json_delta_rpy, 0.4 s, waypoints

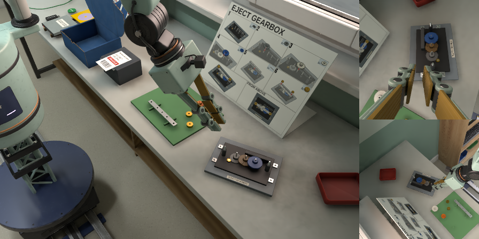R 650 466 118, 46 31 -83, 31 -93 -18, 17. Camera 1051 0 757, -53 44 -72, 64 77 0

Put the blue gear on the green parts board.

{"arm": {"position": {"x": 139.8, "y": 32.7, "z": -17.0}, "rotation": {"roll": -9.2, "pitch": -4.9, "yaw": 9.0}}}
